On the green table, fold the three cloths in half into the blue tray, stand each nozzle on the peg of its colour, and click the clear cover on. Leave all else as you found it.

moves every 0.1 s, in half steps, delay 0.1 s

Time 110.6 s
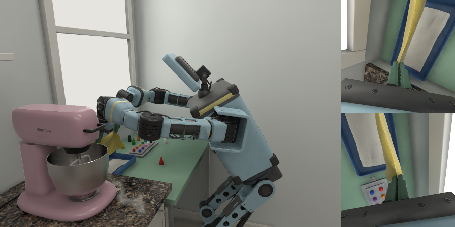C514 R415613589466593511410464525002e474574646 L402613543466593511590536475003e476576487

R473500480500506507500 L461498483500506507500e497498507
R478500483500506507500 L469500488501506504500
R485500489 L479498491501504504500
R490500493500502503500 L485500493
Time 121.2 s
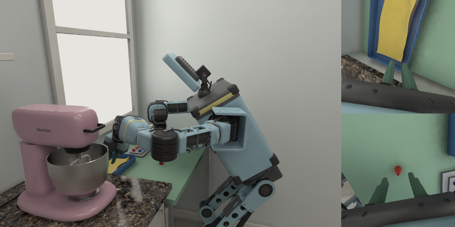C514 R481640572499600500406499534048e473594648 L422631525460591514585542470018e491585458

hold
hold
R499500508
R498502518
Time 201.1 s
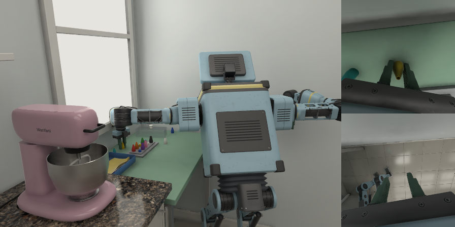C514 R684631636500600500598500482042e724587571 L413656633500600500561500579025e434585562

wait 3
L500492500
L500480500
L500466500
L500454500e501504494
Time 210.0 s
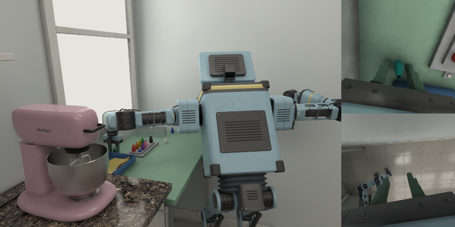C514 R684631636500600500598500482042e724587571 L406656606500600500594500465040e441584541

hold
L500500500500500500496
L500500500500500500496
L500500500500500500496
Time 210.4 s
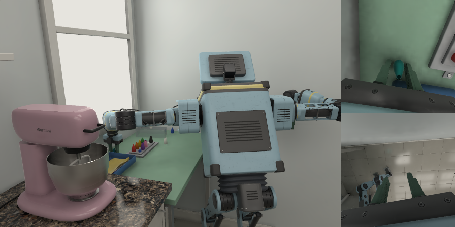C514 R684631636500600500598500482042e724587571 L406656606500600500594500465034e441584541

L500500500500500500496
L500500500500500500496
L500500500500500500496
L500500500500500500496
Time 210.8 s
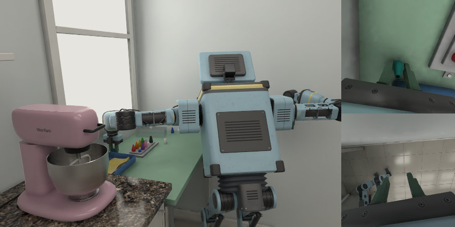C514 R684631636500600500598500482042e724587571 L406656606500600500594500465026e441584541

hold
L500500500500500500496
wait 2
L500492500500500500505
L500480500
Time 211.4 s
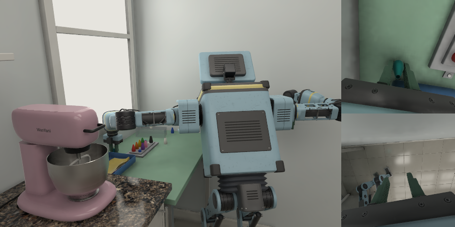C514 R684631636500600500598500482042e724587571 L406656606500600500594500465025e441584541

L500466500
L500456500
L500450500
L501448502
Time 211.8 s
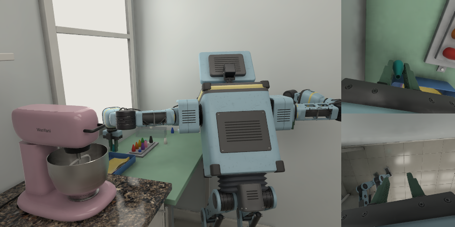C514 R684631636500600500598500482042e724587571 L406648606500600500594500465025e442583540

L509452509500496500500
L517458517500490500500
L530474528500484500500e494504512
L541490540500480500500
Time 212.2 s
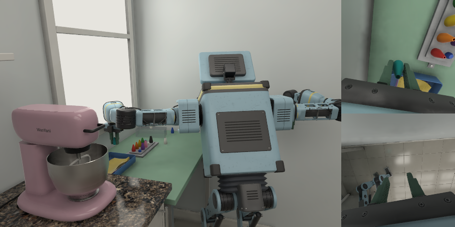C514 R684631636500600500598500482042e724587571 L409638609499600500595501470025e442581540

L548498550499474498500
L554502555500470497500
L559502559502470499500
L560500560500468500500
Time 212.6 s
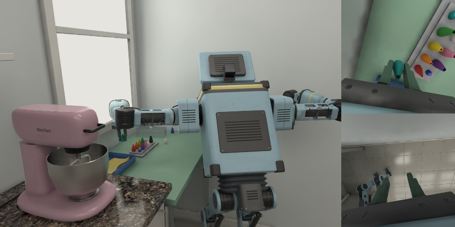C514 R684631636500600500598500482042e724587571 L418638618500600500599500487025e440582545

L560502560500468500500
L560502560500468500500
L560502560499468498500
L559500559499468498500
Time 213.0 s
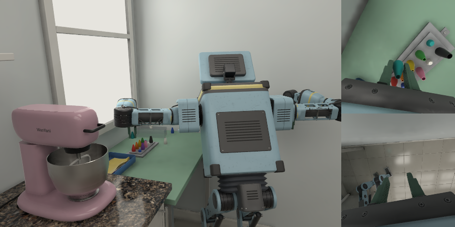C514 R684631636500600500598500482042e724587571 L433638633499600500599501514025e436583555

L556500554500470500500
L549500548502474499500
L541502540502478499500
L532502531500482500500
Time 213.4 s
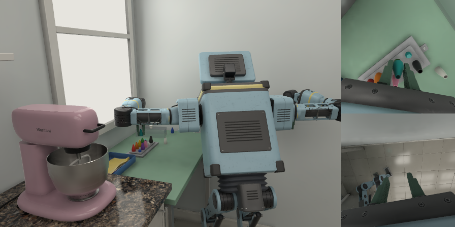C514 R684631636500600500598500482042e724587571 L443638644500600500594500533025e433586568

L522500521500488500500
L513500515500494500500
hold
L501500502500498500500
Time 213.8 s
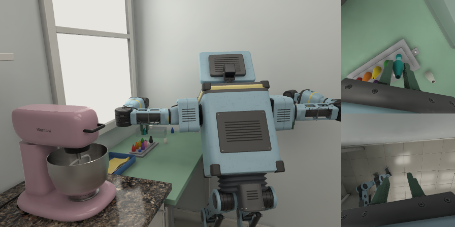C514 R684631636500600500598500482042e724587571 L449638649500600500591500542025e433588574

hold
hold
L502510499
L502520499
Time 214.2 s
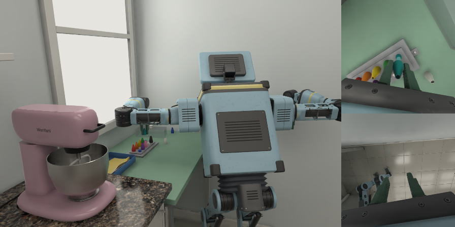C514 R684631636500600500598500482042e724587571 L449639649500600500590500543025e433588575

L503526500
L503530500
L503528500
L502522499
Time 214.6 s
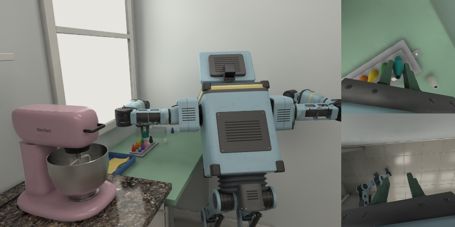C514 R684631636500600500598500482042e724587571 L449645649500600500590500543025e433588575

L500518500
L500516500
L500516500
L500514500
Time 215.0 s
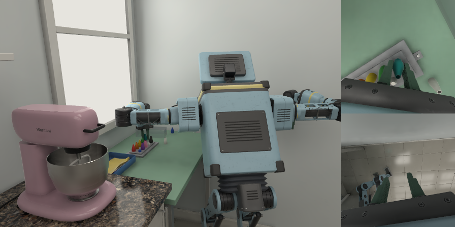C514 R684631636500600500598500482042e724587571 L449649649500600500590500543025e433588575

L500514500
L500512500
L500508500
hold
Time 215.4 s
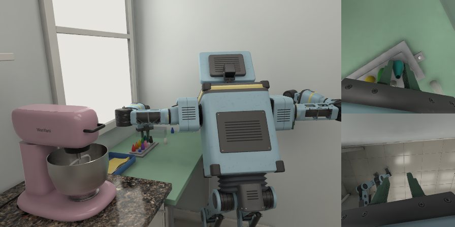C514 R684631636500600500598500482042e724587571 L449651649500600500590500543025e433589575

hold
L500500500500500500510
hold
hold
hold
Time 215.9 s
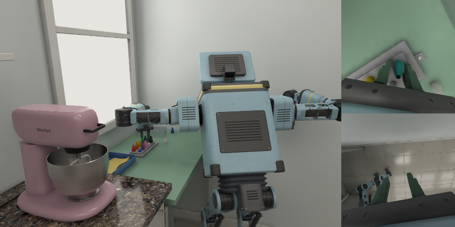C514 R684631636500600500598500482042e724587571 L449652649500600500590500543035e433589575

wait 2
L500490500
L500478500
L500464500
L501454502
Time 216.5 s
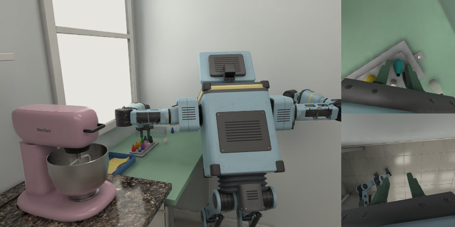C514 R684631636500600500598500482042e724587571 L449649649500600500590500543035e433588575

L510452500
L524456500500500500503
L546470502
L566488502
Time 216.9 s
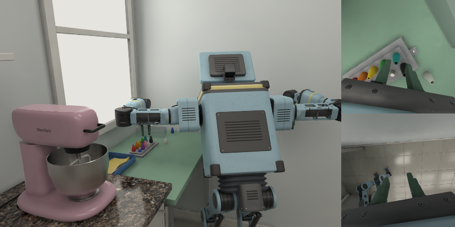C514 R684631636500600500598500482042e724587571 L452639649500600500590500543037e433588575

L581496504
L590498502499500498503
L589498501
L580500502e504508551
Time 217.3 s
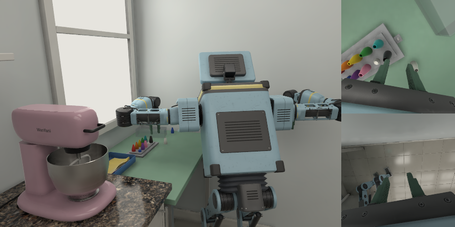C514 R684631636500600500598500482042e724587571 L469637650500600500590500543041e433590583

L561510503e505506541
L540520504500500500500e504504529
L518524502
L501518502
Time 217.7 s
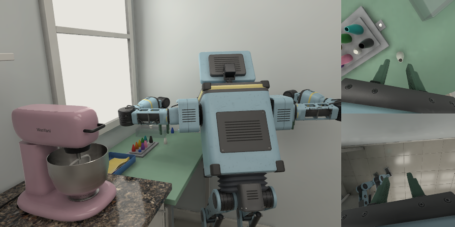C514 R684631636500600500598500482042e724587571 L483640650500600500590500543041e434592592

L496512501
hold
hold
hold
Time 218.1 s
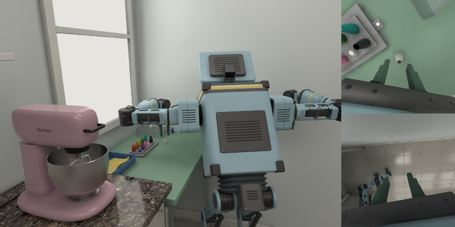C514 R684631636500600500598500482042e724587571 L483642651500600500590500543041e434592592

L501508502
L501516502
L501524502
L500530503
